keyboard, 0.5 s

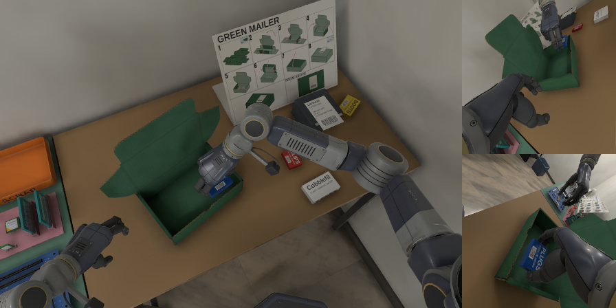R -44 779 333, -9 99 12, -79 1 -62, 66, tips 15 6 125, 24 87 125, 7 87 125, -10 43 56, -22 41 51. L -281 745 156, 7 98 18, -35 19 -92, 53, tips 15 -13 124, 24 -81 125, 6 -81 125, -10 -40 66, -21 -39 60. Base. Camera 883, -1 88 47, 100 1 0

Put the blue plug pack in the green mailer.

R> a5 f76 s2 q1 x15
